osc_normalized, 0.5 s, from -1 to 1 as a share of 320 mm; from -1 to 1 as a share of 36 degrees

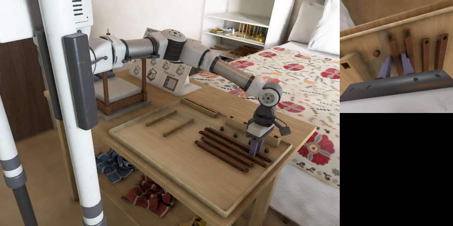R 623 -445 22, 0 0 -100, -96 26 0, 28. Base. Camera -175 -510 571, 77 40 -49, 49 -87 5

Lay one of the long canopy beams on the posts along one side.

[-0.001, 0.000, -0.003, 0.000, 0.000, 0.000, 0.84, 0.000, 0.000, 0.000]
